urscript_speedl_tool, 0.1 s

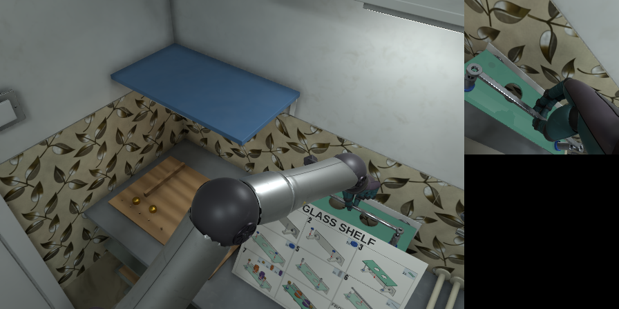R 323 750 621, 9 99 -8, 61 1 79, 5, tips 15 36 124, 24 55 125, 7 55 125, -10 43 56, -22 42 51. Base. Camera 1834, 0 68 74, 100 0 0

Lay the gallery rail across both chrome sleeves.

speedl(in_tool([0.000, -0.001, 0.023, 0.00, 0.00, 0.00]), a=5)
rq_move(255)
set_thumb([0.000, 0.000, 0.000])
set_index([0.000, 0.000, 0.000])
set_middle([0.000, 0.000, 0.000])
set_ring([0.000, 0.000, 0.000])
set_little([0.000, 0.000, 0.000])
set_base([0.000, 0.000, 0.00])
